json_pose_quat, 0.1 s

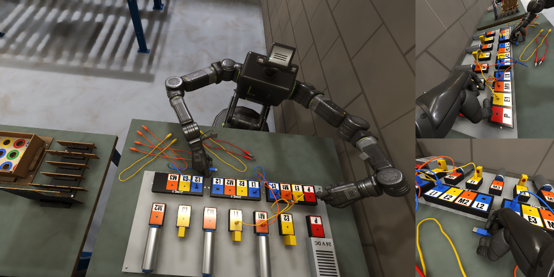R 667 -125 825, -12 49 -86, 97 24 0, 12, tips 18 28 107, 18 66 107, 7 44 74, -10 41 66, -21 39 60. L 660 322 984, -19 -19 -96, -71 71 0, 12, tips 17 -27 107, 18 -66 108, 7 -44 74, -10 -40 66, -21 -39 59. Base. Camera 1004 -104 1742, -47 -9 -88, -32 94 8
{"right": {"position": [0.667, -0.125, 0.825], "rotation": [0.207, -0.594, -0.760, -0.162], "gripper": 0.012, "thumb": [0.018, 0.028, 0.107], "index": [0.018, 0.066, 0.107], "middle": [0.007, 0.044, 0.074], "ring": [-0.010, 0.041, 0.066], "little": [-0.021, 0.039, 0.060]}, "left": {"position": [0.660, 0.322, 0.984], "rotation": [0.124, 0.378, -0.916, 0.051], "gripper": 0.012, "thumb": [0.017, -0.027, 0.107], "index": [0.018, -0.066, 0.108], "middle": [0.007, -0.044, 0.074], "ring": [-0.010, -0.040, 0.066], "little": [-0.021, -0.039, 0.059]}, "base": [0.000, 0.000, 0.000]}

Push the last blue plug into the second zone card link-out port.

{"right": {"position": [0.667, -0.124, 0.817], "rotation": [0.208, -0.590, -0.763, -0.161], "thumb": [0.017, 0.028, 0.107], "index": [0.018, 0.066, 0.108], "middle": [0.007, 0.043, 0.073], "little": [-0.021, 0.039, 0.059]}, "left": {"gripper": 0.013, "thumb": [0.018, -0.027, 0.107]}}
